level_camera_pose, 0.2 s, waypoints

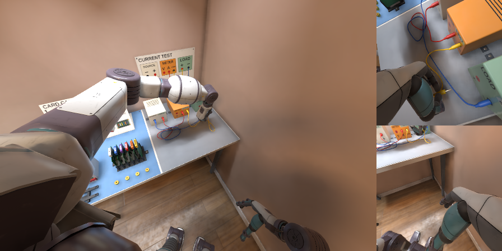R 255 745 52, -54 82 -19, 25 37 90, 119, tips 21 -14 152, 30 130 154, 6 130 154. L 146 675 671, 50 77 39, 65 -64 42, 0, tips 24 -43 133, 27 -69 136, 9 -56 79. Base. Head 19 49. Camera 723, 0 76 65, 100 0 0
R564686263446582481525537590119t500500500i500500500m500500500 L536669418550577539565436542000t500500500i500500500m500500500 B500500500 E500500

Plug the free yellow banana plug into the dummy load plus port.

L536669418550577540565436542000t501494498i501506497
